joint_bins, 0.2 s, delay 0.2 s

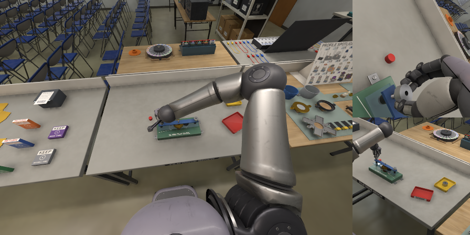R joints 118 21 46 114 54 42 -85, 481 27 914, 1 0 -100, 94 34 1, 18, tips 11 24 104, 20 53 105, 6 55 105, -8 36 47. Torso joints 787. Base. Head -8 55. Camera 123 -11 1449, 57 -8 -82, -14 -99 0

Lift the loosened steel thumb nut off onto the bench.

126 125 128 105 147 125 113 10 129 128 128 128 128 128 128 128 128 128 128 128 129 128 128 128 128 128
